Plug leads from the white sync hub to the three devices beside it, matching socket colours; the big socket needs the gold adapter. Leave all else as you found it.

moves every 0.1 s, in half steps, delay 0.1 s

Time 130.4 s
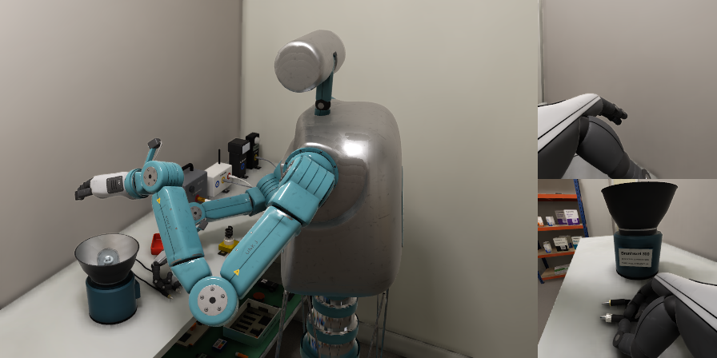C525 R444719551531574440411500454000t518535606i519556608m507544574e511682630 L410640539471555579594501534096t515512623i521394624m504394625e480664466

Rt502518489i504483488m500500497
Ri504483489m500500497
Rt502518489m500500497
Rm500500497
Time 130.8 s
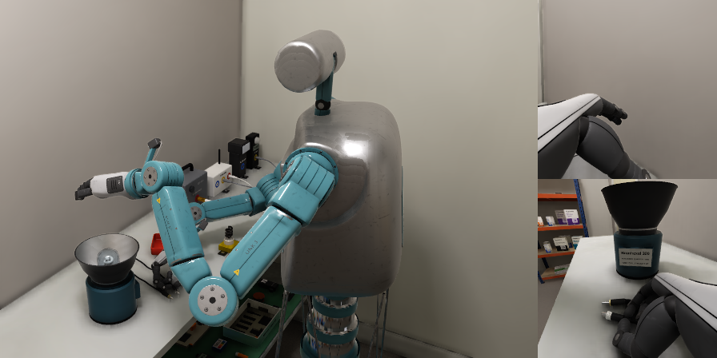C525 R444719551531574440411500454000t518535607i519555608m507544570e511682630 L410640539471555579594501534096t515512623i521394624m504394625e480664466

Rm500500497
hold
R502496501m500500497
R502486501
R499468502t501517489i503485489m500500497
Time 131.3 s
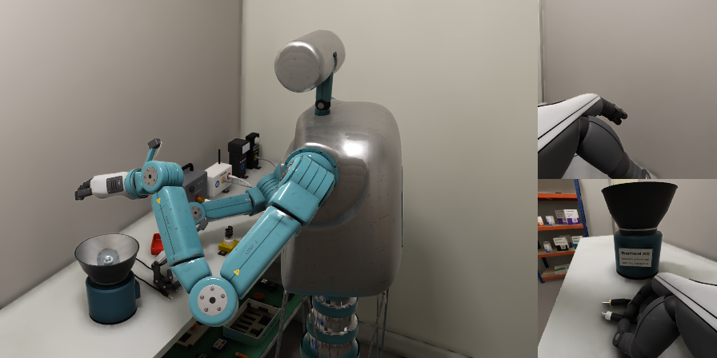C525 R444719551531574441411500454000t519535607i519555608m507544566e511682631 L410640539471555579594501534096t515512623i521394624m504394625e480664466

R496450505t501513492i503488492m500500497
R493436508t500509495i502492495
R494426510m500501498
R494428515494502498500
